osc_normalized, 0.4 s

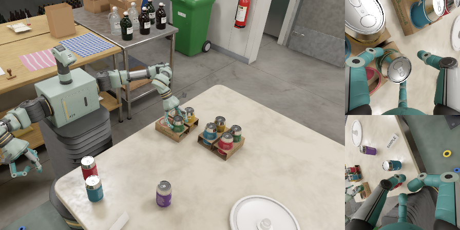R 475 -380 1154, 55 31 -77, -68 -37 -63, 10, tips 0 1 147, 17 10 108, -16 10 108. L 556 344 1032, 57 9 -82, 80 13 58, 85, tips 0 45 146, 48 -26 146, -46 -25 146. Base. Camera 1303 -559 2012, -52 58 -63, 72 69 5

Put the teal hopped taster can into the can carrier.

[0.000, 0.000, 0.000, 0.000, 0.000, 0.000, 0.86, 0.000, 0.000, 0.000, 0.000, 0.000, 0.000, 0.000, 0.000, 0.000, -0.055, -0.007, 0.080, 0.000, 0.000, 0.000, -0.23, 0.000, 0.024, 0.002, -0.028, 0.011, 0.000, 0.014, 0.006, 0.000, 0.000, 0.000, 0.000]
